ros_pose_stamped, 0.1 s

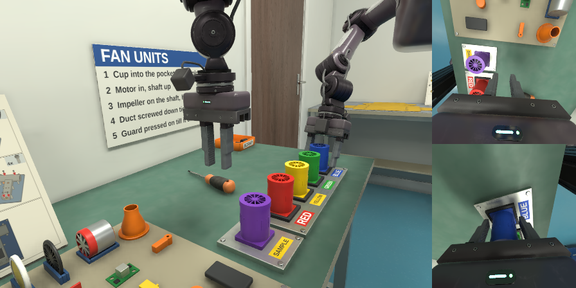R 283 -98 38, 8 33 -94, -97 23 0, 66. L 370 281 136, 0 0 -100, 100 0 0, 26. Base. Camera 115 636 281, 57 -78 -25, -81 -58 -4
right_pose: {position: {x: 0.2832, y: -0.0983, z: 0.0378}, orientation: {x: -0.610, y: 0.773, z: 0.107, w: 0.136}}
right_gripper: {position: 0.0657}
left_pose: {position: {x: 0.3703, y: 0.2806, z: 0.1359}, orientation: {x: 0.708, y: 0.706, z: 0.000, w: 0.000}}
left_gripper: {position: 0.0258}
base: {forward: 0.0000, left: 0.0000, turn_left: 0.000}

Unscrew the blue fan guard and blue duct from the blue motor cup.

right_pose: {position: {x: 0.2833, y: -0.0982, z: 0.0378}, orientation: {x: -0.610, y: 0.773, z: 0.107, w: 0.136}}
right_gripper: {position: 0.0427}
left_pose: {position: {x: 0.3702, y: 0.2806, z: 0.1360}, orientation: {x: 0.708, y: 0.706, z: -0.001, w: 0.000}}
base: {forward: -0.0001, left: 0.0000, turn_left: 0.000}
